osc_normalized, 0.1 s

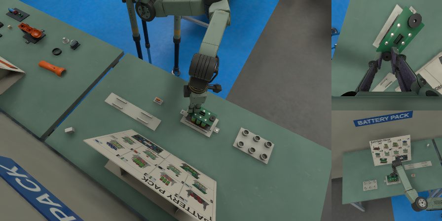R 734 245 105, 0 0 -100, 99 14 0, 22. Base. Camera 1083 181 757, -44 -6 -90, -10 100 -3

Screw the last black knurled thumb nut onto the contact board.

[0.001, 0.000, -0.005, 0.000, 0.000, 0.000, 1.00, 0.000, 0.000, 0.000]
